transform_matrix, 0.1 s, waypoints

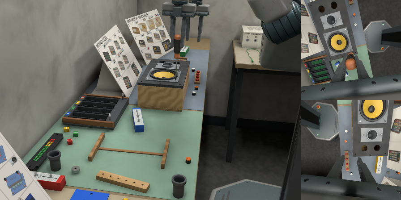R 463 -251 1031, 0 0 -100, 100 0 0, 46. L 463 35 1075, 1 0 -100, -100 -6 -1, 29. Base. Camera 97 1354 1451, 31 -85 -42, -94 -35 1
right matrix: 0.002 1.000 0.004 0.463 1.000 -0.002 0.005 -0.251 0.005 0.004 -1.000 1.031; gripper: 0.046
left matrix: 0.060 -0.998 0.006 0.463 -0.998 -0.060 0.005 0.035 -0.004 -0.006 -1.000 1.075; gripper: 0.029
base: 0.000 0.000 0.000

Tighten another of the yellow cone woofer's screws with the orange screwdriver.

right matrix: 0.002 1.000 0.002 0.464 1.000 -0.002 0.004 -0.250 0.004 0.002 -1.000 1.031
left matrix: -0.783 -0.622 0.004 0.463 -0.622 0.783 0.001 0.036 -0.004 -0.001 -1.000 1.074; gripper: 0.000
